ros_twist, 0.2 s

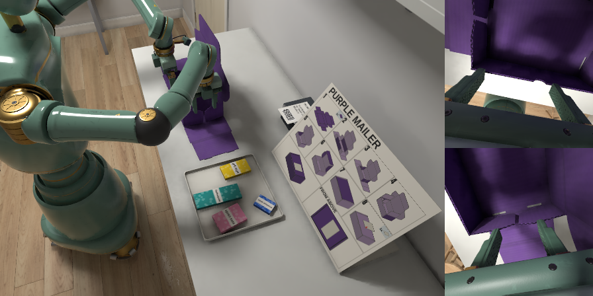R 579 -143 85, 0 3 -100, 100 4 0, 58. L 494 16 100, 1 0 -100, 3 -100 0, 106. Base. Camera 393 -888 828, 20 59 -79, 95 -32 0

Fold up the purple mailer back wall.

right_twist: {linear: {x: 0.000, y: 0.000, z: 0.000}, angular: {x: 0.00, y: 0.00, z: 0.00}}
right_gripper: {position: 0.059}
left_twist: {linear: {x: 0.062, y: 0.204, z: 0.007}, angular: {x: 0.00, y: -0.13, z: 0.00}}
left_gripper: {position: 0.106}
cmd_vel: {linear: {x: 0.000, y: 0.000}, angular: {z: 0.00}}
